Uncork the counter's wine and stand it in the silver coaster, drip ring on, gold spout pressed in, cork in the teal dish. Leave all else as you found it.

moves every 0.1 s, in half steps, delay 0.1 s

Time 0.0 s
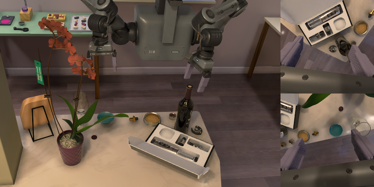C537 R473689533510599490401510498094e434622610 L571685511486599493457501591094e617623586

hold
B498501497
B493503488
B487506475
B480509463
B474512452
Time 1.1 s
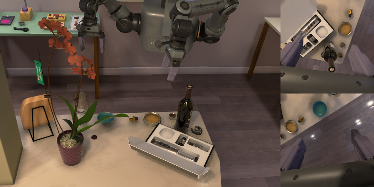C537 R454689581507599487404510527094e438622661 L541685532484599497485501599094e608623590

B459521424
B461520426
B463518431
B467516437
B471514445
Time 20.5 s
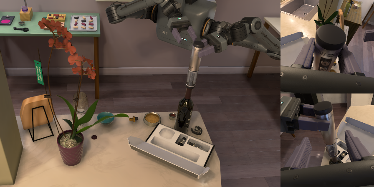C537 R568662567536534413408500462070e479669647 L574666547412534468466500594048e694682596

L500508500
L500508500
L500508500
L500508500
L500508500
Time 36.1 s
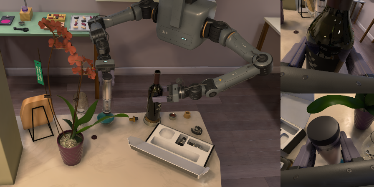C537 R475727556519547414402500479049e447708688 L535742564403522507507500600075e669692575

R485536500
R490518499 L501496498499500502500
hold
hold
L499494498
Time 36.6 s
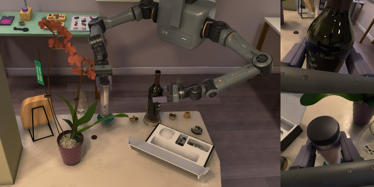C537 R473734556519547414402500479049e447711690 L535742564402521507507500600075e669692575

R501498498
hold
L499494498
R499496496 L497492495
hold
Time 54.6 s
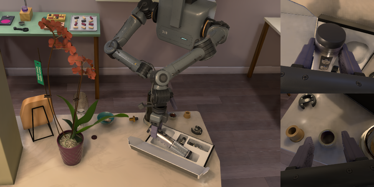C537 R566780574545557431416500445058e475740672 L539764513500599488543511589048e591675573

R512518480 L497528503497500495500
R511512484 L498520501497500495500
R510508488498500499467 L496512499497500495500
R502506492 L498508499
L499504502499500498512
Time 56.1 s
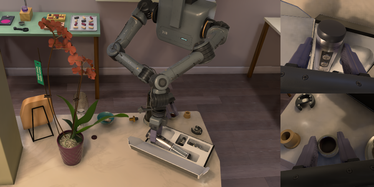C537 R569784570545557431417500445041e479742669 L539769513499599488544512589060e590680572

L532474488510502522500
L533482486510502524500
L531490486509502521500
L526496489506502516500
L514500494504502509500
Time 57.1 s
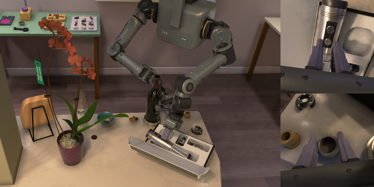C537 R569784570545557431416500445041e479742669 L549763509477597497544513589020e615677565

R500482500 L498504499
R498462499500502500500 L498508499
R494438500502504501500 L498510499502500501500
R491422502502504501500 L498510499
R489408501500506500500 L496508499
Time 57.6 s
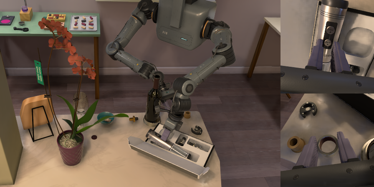C537 R568774570544557431415500447041e478739668 L549765509476597498544512589020e614678565

R488400499500508500500e493470481 L498508499
R486394498500508500500 L500506500
R487392496500506500500 L500504500500500500480
R487394494500506500500
R485394494500506500500
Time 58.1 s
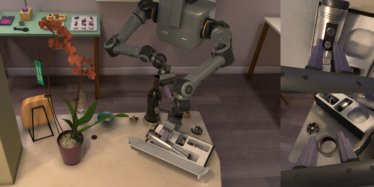C537 R564746570540557428412500452041e475730662 L548766509476597498544512589020e613678565

R483394493500508500500
R479394492500508500500
R474398490500508500500
R468400489502508501500e493414473
R457408484502508501500e483402485
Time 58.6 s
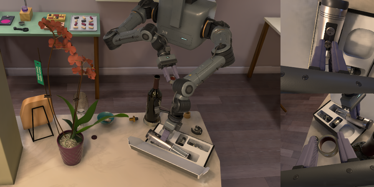C537 R558717567535556425409501458041e475712652 L548766509476597498544513589013e613678565

R445420480499508502500e468404503
R433444479500510500500e464434517
R431468480500510500500e469472520
R442496484498508499500e478502521
R458518488e479512521
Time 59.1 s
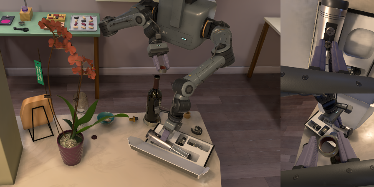C537 R542701562528557422406500467041e468693653 L548766509476597498544513589013e613678565

R477526493500502500500e488520513
R492524500e498516506
R500514500
hold
hold
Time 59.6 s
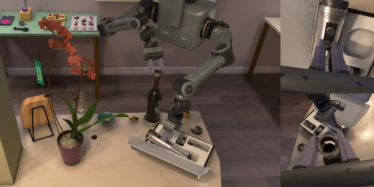C537 R538706561527556422405500468041e465696656 L548766509476597498544513589013e613678565

R499500502
hold
R500504500 L504500499501500502500
R500508500 L509496496503500505500
R502510501 L517492490503500505500
R502510499 L523488486503500505500
R501514498 L525492484
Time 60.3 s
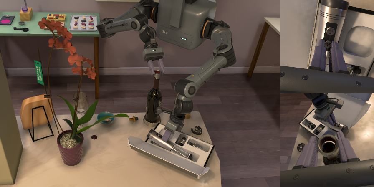C537 R538708561527557422405500468041e465697656 L550766508474596500543512589013e615678565

R500518500 L527496485498500499500
R500526500 L520504489495500495500
R500536500 L512512493494500490500
R499546502 L505520497492500483500
R500552500 L499524502491500481500
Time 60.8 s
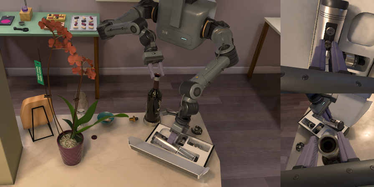C537 R538713561527556422405500468041e465701657 L556766505476597498544513589013e617678565

R500554500 L495526505489500480500
R499550502 L495526505491500481500
R499542502 L493520502492500483500
R500532500 L496516501493500488500
R500522500 L498512501494500492500
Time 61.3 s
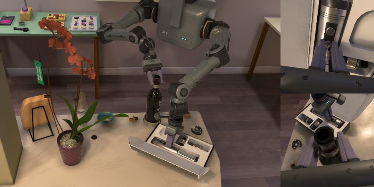C537 R538724561527556421405500468041e464708661 L555773505494599489546512588013e606680567

R500514500 L499508502497500495500
hold
R500506500
hold
hold
R500500500500500500500
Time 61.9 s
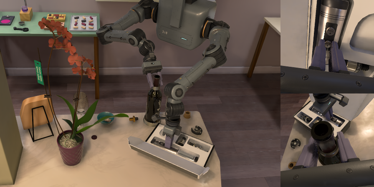C537 R538727561527556422405500468041e464710661 L555775506498599487547513588013e604681567

hold
hold
hold
R500500500500500500521 L500500500500500500510
L500500500500500500509
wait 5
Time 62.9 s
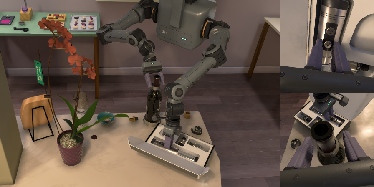C537 R538727561527556422405500468062e464710661 L555775506498599487547513588022e604681567

R497492512 L500486500
R490484526502500501500 L500468500
R483478537502502501500 L499450504501500502500
R479476544505504497472 L499438510503500505538
R475484539508510494500 L499432518506498510500
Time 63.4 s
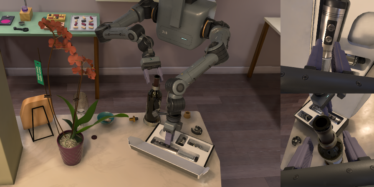C537 R536723567526557422405501469062e462708663 L555767506496599487546513588022e606677567

R470496531513514491500 L498432531510498517500
R467508520518520488500 L498436543516500523500
R466518511521524485500e494478500 L498438551519500528500
R467524505521524483500e491464502 L497436555518500532500
R466526503523526486500e487452501 L496434557518500532500
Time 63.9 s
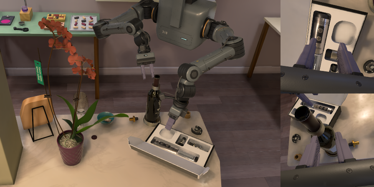C537 R527724573520565427402515487034e458704666 L554749517476597499543511589051e623668566

R466528501523526486500e492458500 L496436559520500533500
R469528498521526483500e496464499 L496436557520500533500
R473530494521524483500e501466496 L498436558520500533500
R473530492523524486500e502468492 L498434558520500533500
R476530491523526486500e506474487 L497432555520498533500
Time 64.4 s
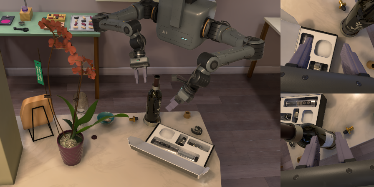C537 R519732573515577438406530515034e456693666 L553731533448584515540508591060e647668568

R476532491523526484500e508474488 L497434555520498531500
R476532489521526483500 L499434556520500531500
R477530485521524485500 L497430553520500533500
R480538488523524486500 L500436552520500533500
R483536487521526483500e516494482 L502436552518500532500
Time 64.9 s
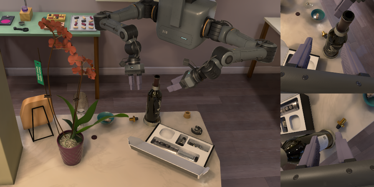C537 R512741570514587452418537544034e459689662 L553712548426562527537503593060e665674574

R483536485521526483500e516484480 L500446544516500525500
R482534484521526485500e521494477 L498456535511500520500
R482534484521524485500e524508475 L498472520507500512500
R485538485521524483500e524504474
R485540487523526484500e527490472
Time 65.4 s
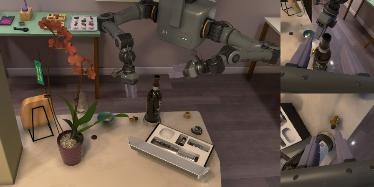C537 R507751566518593467438537569034e465688656 L553700557417544533536500593060e676679579

R485536485521526485500e530482475 L500500500
R487536486521524485500e535494472
R487538488521524485500
R488538490521524485500
R490536493521524485500e546504471
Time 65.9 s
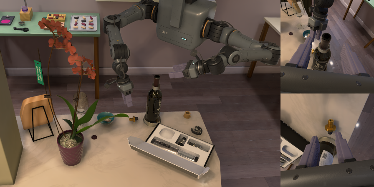C537 R503762562526595481462528588034e474687648 L553700557417544533536500593060e676680579

R491530493518522488500
R491522493513516491500
R495516496508508494500
hold
hold
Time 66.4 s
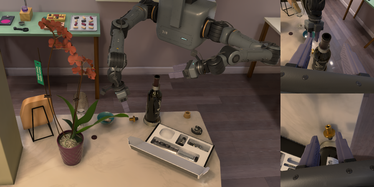C537 R502768561533594489478519596034e485689641 L553701557417544533537500593060e676680579

hold
R504514499500502500500
R509528498
R513540497
R514546496
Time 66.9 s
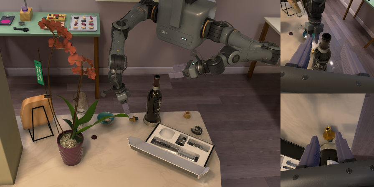C537 R503772561533594489479519596034e485691641 L553701557417544533537500593060e676680579

R514546494499502502500
R512542495
R509532496
R507524496
R505518497
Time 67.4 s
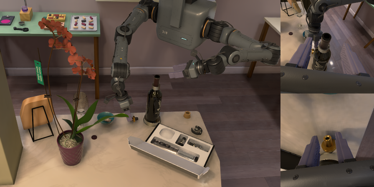C537 R506783559532594488479519596034e491698639 L553701557417544533537500593060e676680579

R504514499
R502508499
hold
R500500500
R500500500500500500466
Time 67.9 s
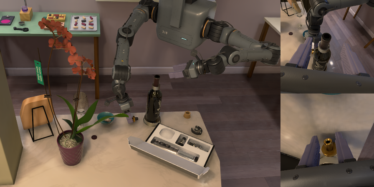C537 R507785559532594488479519596034e493699638 L553701557417544533537500593060e676680579

hold
hold
hold
hold
hold
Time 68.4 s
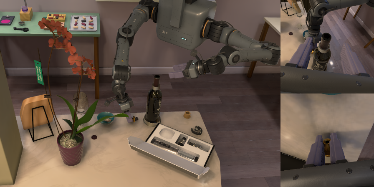C537 R507785559532594488479519596016e493699638 L553701557417544533537500593060e676680579

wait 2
R499484502
R499466502497498503500
R499446502493494509500
R501430502488492513500e439454526
R503416503482488518500
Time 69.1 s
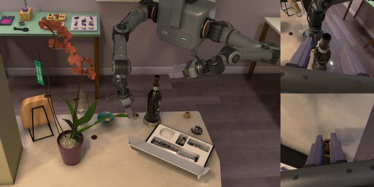C537 R507779559529595487477521595016e487696641 L553701557417544533537500593060e676680579

R503410505481486524500
R504406507480484526500
R507406506478484525500
R509406507478484525500
R509408507478484527500
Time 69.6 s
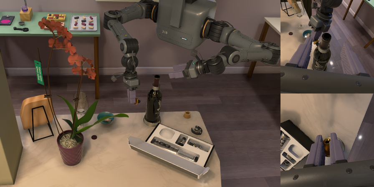C537 R508751561509595469457532585016e474680648 L553701557417544533537500593060e676680579

R511410505478482527500
R511412505478484527500
R513414506478484527500e501440517
R515416506478484527500
R517420505478484525500e507442519
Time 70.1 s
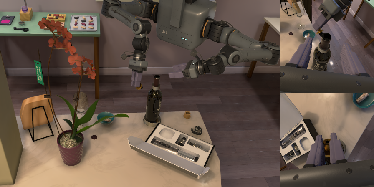C537 R511727562492586449436534569016e471665654 L553701557417544533537500593060e676680579

R520424504478484525500e515432521
R522430504478484527500e520438518
R524436505478484527500e517454513
R527442501478484527500e516462511
R529446500478484527500
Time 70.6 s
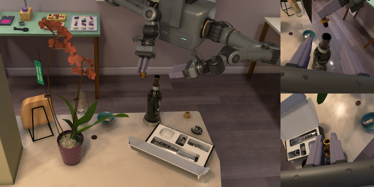C537 R517707564481570431419528551016e475649658 L553700557417544533537500593060e676680579

R534454499478484527500
R535460500478484527500
R538468498478484527500
R541476495478484527500
R543488494478484525500
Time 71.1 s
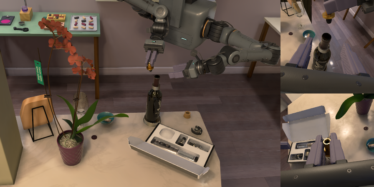C537 R527696563477548415407514533016e481641659 L553701557417544533537500593060e676680579

R545496494479484523500
R537508496482488520500
R528518496487492515500
R518522497493494509500
R507520498
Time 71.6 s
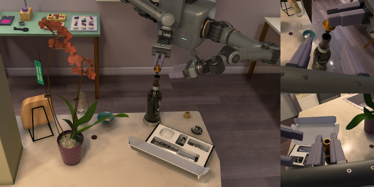C537 R537697562480530407402500521016e489641654 L553701557417544533537500593060e676680579

R500514500
R500506500500500500500
hold
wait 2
R499504502
R499508502
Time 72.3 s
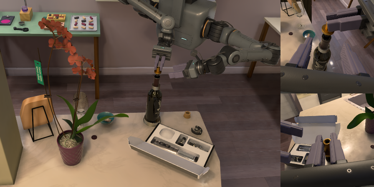C537 R537700562481529406402500520016e490642653 L553701557417544533537500593060e676680579

R499510502
R500510500
R500510500
R500510500e504498499
R500510500
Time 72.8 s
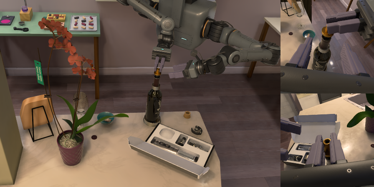C537 R537702562481529406402500520016e490644652 L553701557417544533537500593060e676680579

R500510500
R500510500
R500510500
R500510500
R500510500
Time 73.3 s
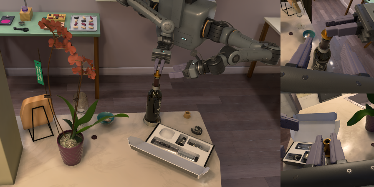C537 R537705562481529406402500520016e491644651 L553701557417544533536500593060e676680579

R498510499
R499514502
R499518502
R499522502502500501500
R499526502
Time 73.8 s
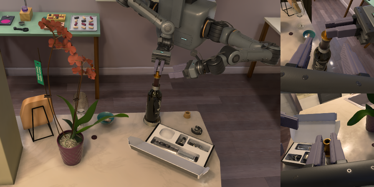C537 R537706562481527406402500520016e491645650 L553700557417544533537500593060e676680579

R499530504
R501532504
R501534504
hold
hold
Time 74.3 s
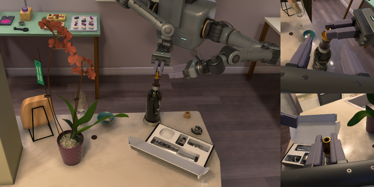C537 R537707562481525405402500520016e492647649 L553700557417544533537500593060e676680579

L501500502
hold
hold
R499522504
R499514504
R499506502
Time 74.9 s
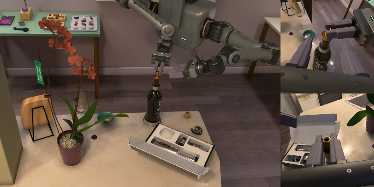C537 R537707562481525405402500520016e492647649 L553700557417544533536500593060e676680579

R499498502
R499496502
hold
hold
R501498498
